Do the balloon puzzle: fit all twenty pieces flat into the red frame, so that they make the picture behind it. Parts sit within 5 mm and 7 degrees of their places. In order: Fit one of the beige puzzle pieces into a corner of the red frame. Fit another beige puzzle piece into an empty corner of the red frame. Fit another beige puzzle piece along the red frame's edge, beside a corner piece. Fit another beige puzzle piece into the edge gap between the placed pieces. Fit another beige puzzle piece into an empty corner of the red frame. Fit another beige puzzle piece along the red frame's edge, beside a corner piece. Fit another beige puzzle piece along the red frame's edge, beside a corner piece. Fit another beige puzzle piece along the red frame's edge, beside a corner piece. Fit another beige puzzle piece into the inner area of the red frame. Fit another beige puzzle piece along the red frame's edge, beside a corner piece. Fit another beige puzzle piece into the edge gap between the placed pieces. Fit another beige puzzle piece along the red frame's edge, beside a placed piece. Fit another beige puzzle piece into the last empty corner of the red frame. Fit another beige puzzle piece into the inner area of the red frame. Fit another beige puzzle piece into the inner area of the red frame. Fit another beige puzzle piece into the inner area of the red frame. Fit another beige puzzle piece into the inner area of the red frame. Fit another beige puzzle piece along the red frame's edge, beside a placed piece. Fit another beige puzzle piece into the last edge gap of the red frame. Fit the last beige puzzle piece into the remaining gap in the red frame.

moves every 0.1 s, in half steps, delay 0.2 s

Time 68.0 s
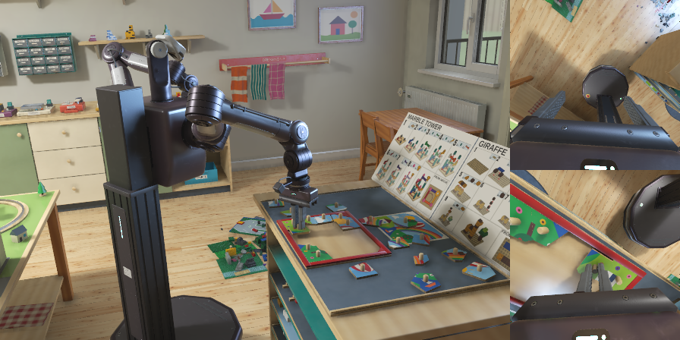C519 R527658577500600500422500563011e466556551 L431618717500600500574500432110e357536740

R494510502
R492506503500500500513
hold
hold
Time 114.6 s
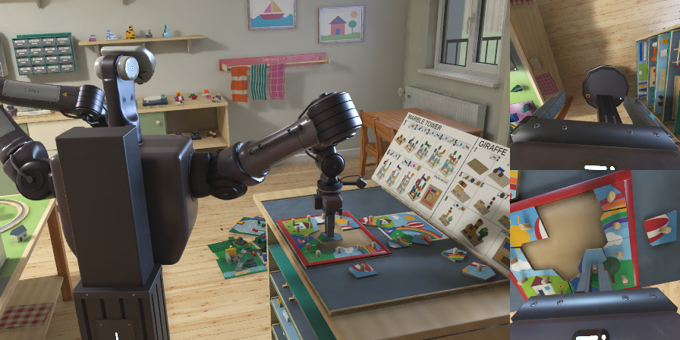C519 R547655555500600500506500400011e539554488 L391618572500600500600500495110e320536543

hold
R499500498
hold
hold
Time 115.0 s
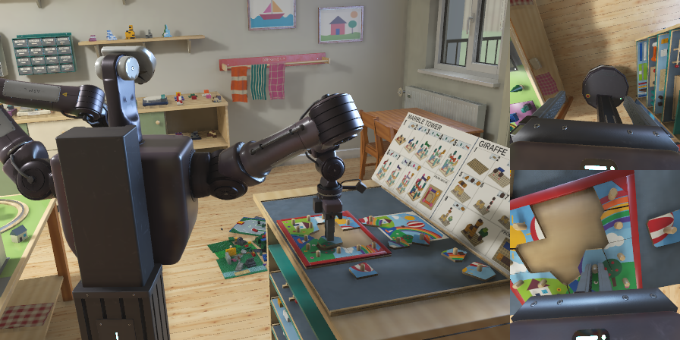C519 R547657555500600500507500400011e540554488 L391618572500600500600500495110e320536543

hold
R499502498
R499506498
R499510498
R499510498
R494508494
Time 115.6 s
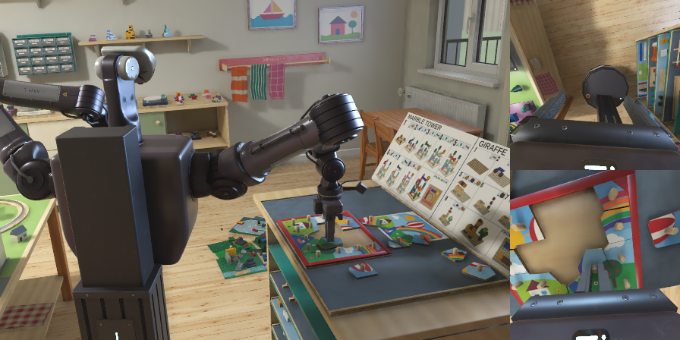C519 R547658555500600500507500400011e540555489 L391618572500600500600500495110e320536543

R489504490500500500513
R490502492
hold
R499498498
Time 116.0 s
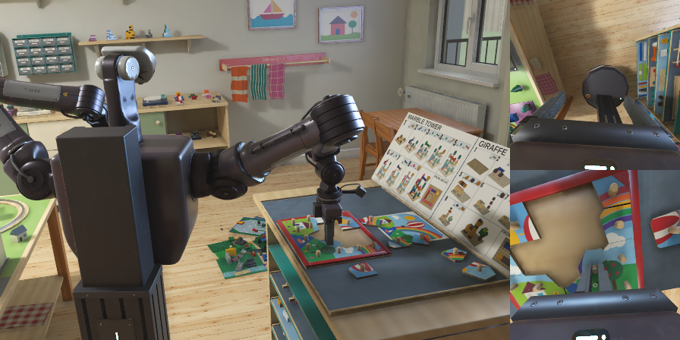C519 R546660554500600500507500400011e540555488 L391618572500600500600500495110e320536543

hold
hold
hold
R499478498
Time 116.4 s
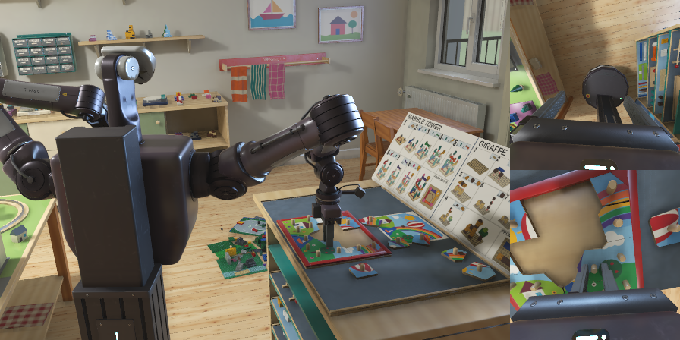C519 R546660554500600500507500400024e540555488 L391618572500600500600500495110e320536543

R502460496
R522466493500492500500
R546482490500480500500
R576494482500470500500
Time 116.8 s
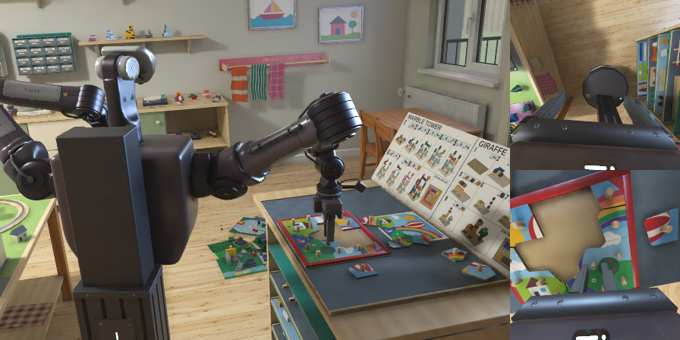C519 R548654553500600500510500400024e538553487 L391618572500600500600500495110e320536543

R599498480500460500500
R609498478500456500500
R613498476502454499500
R614498475502452499500
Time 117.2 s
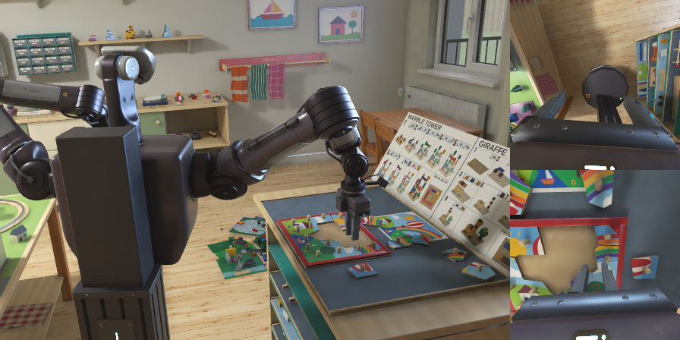C519 R569654549499600500536500407024e538550490 L391618572500600500600500495110e320536543

R614498475501452497500
R613498476499454498500
R614498477499454498500
R616498478502452499500
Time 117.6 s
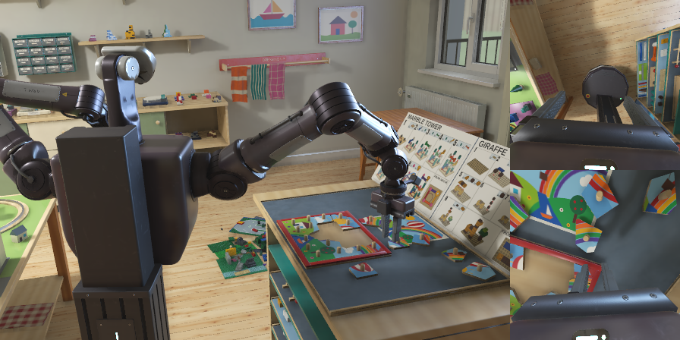C519 R594654544499600500567500426024e541551500 L391618572500600500600500495110e320537543

R615498476502452499500
R605496476501456497500
R591496480501462497500
R570496486501472497500
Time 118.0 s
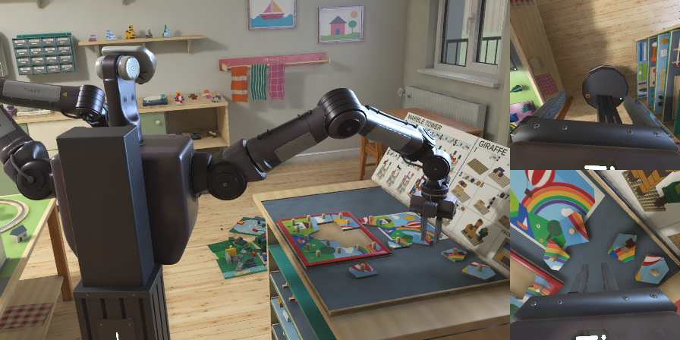C519 R619654539499600500588501453024e547559515 L391618572500600500600500495110e320537543

R546500490501482497500
R522506493
R505512497500498500500
R497512499
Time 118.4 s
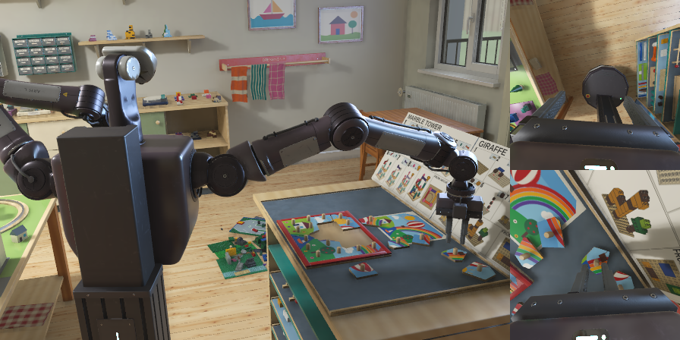C519 R631655537500600500594500467024e550567522 L391618572500600500600500495110e320537543

R497506499
hold
hold
R496498498
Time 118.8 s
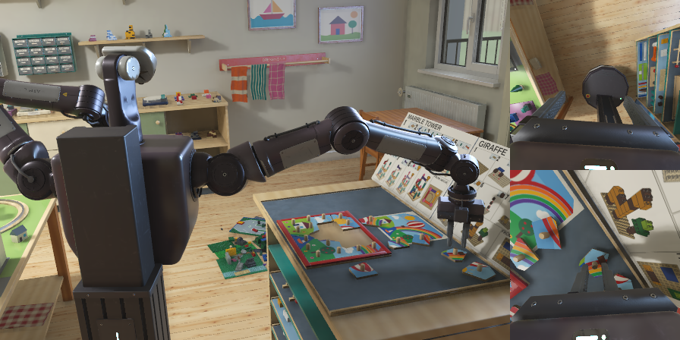C519 R631657537500600500594500467024e551569522 L391618572500600500600500495110e320537543

hold
R497500499
R498510497
R497522495502500499495
R497520495
R496512498
